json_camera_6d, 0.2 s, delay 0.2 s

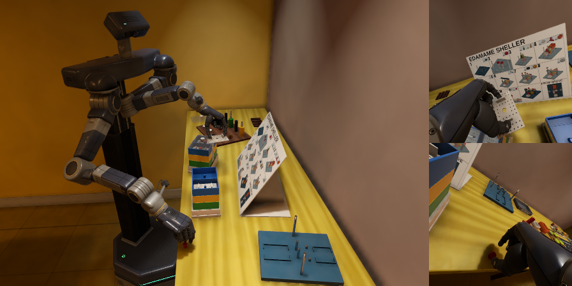R -104 338 994, 15 90 41, 93 1 -38, 15, tips 15 25 124, 15 68 125, 6 43 74, -10 40 66, -21 39 60. L 12 -37 1263, 9 97 24, -95 16 -26, 33, tips 14 -14 124, 15 -79 125, 6 -45 63, -11 -43 56, -22 -42 51. Base. Camera 795, -2 -89 -46
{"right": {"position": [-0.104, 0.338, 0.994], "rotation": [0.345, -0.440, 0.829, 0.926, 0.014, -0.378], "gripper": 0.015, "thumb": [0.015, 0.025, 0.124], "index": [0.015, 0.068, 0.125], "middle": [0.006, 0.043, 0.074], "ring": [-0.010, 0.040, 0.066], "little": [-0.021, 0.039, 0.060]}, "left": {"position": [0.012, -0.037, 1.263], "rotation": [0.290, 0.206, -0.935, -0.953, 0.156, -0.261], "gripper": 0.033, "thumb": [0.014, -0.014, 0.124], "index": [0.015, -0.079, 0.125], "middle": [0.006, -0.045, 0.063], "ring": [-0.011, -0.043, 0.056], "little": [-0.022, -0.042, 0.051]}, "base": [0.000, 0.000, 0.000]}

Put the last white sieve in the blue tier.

{"right": {"position": [-0.104, 0.339, 0.994], "rotation": [0.345, -0.441, 0.829, 0.926, 0.014, -0.378], "gripper": 0.015, "thumb": [0.015, 0.025, 0.124], "index": [0.015, 0.068, 0.125], "middle": [0.006, 0.044, 0.074], "ring": [-0.010, 0.040, 0.066], "little": [-0.021, 0.040, 0.060]}, "left": {"position": [-0.027, 0.025, 1.192], "rotation": [0.143, 0.220, -0.965, -0.988, 0.082, -0.128], "gripper": 0.018, "thumb": [0.016, -0.026, 0.123], "index": [0.016, -0.066, 0.123], "middle": [0.007, -0.045, 0.063], "ring": [-0.011, -0.043, 0.056], "little": [-0.022, -0.042, 0.051]}, "base": [0.000, 0.000, 0.000]}
